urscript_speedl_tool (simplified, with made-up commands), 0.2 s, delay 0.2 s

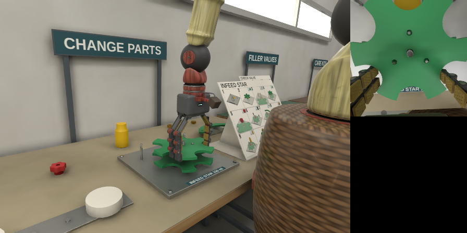R 57 254 603, 0 100 1, 77 -1 64, 116. Base. Camera 1140, 1 23 97, 100 -2 0

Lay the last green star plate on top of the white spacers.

speedl(in_tool([0.000, 0.000, 0.002, 0.00, -0.01, -0.01]), a=5)
rq_move(0)
set_base([0.000, 0.000, 0.00])
